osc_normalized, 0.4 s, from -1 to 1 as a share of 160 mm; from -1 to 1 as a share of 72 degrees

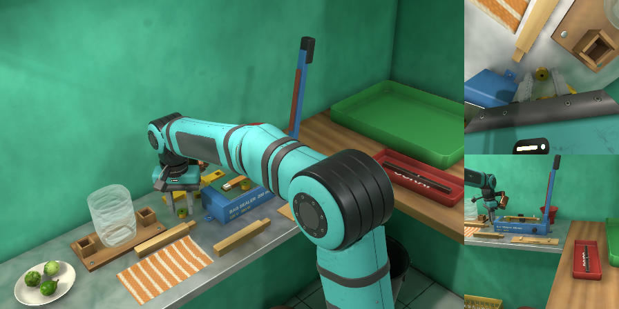R 686 -293 867, 0 0 -100, 91 42 0, 38. Camera 29 486 1656, 45 -72 -53, -87 -49 -7

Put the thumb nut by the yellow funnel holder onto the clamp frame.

[-0.002, 0.001, -0.025, 0.000, 0.000, 0.000, 0.31]
